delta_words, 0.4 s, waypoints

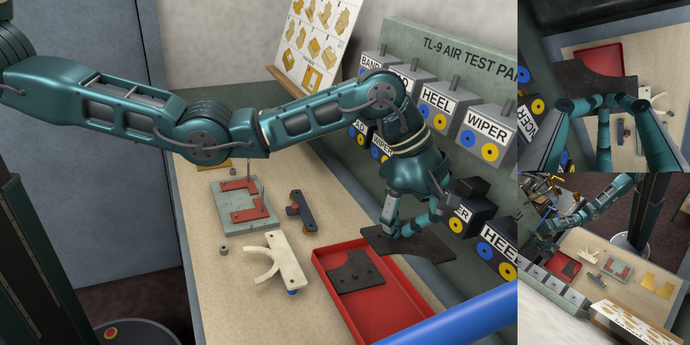R 246 408 423, 4 100 -5, -92 6 39, 6, tips 0 -11 151, 9 5 151, -11 6 152. Base. Camera 655, 1 57 82, 100 -1 0

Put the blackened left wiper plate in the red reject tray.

R left 1 down 97 tipaway 0 open 45t499535471i456478451m545476447 B500500500
